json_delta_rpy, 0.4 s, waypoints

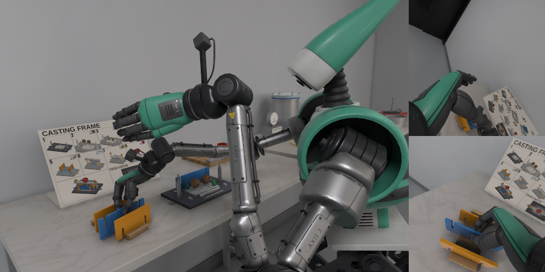R 639 115 60, 10 32 -94, 96 -29 0, 1, tips 15 37 124, 23 53 125, 6 53 125, -10 40 62, -21 39 56. L 465 253 373, 68 -70 -23, -69 -71 14, 96, tips 15 12 123, 21 -106 124, 4 -106 125, -13 -107 122, -28 -104 102. Base. Camera 156 823 455, 29 -93 -21, -96 -29 -4

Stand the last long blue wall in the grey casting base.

{"right": {"position": {"x": -9.6, "y": -2.9, "z": 30.0}, "grip": 0.00, "thumb": {"thumb_x": 2.0, "thumb_y": 13.9, "thumb_z": -5.1}, "index": {"index_x": -0.9, "index_y": -6.2, "index_z": -2.4}, "middle": {"middle_x": -0.7, "middle_y": -7.9, "middle_z": -3.8}, "ring": {"ring_x": 0.1, "ring_y": 1.0, "ring_z": -4.2}, "little": {"little_x": 0.0, "little_y": 0.2, "little_z": -2.4}}, "left": {"position": {"x": -0.3, "y": 0.0, "z": 0.2}}, "base": {"forward": 0.0, "left": -0.3, "turn_left": 0.0}}
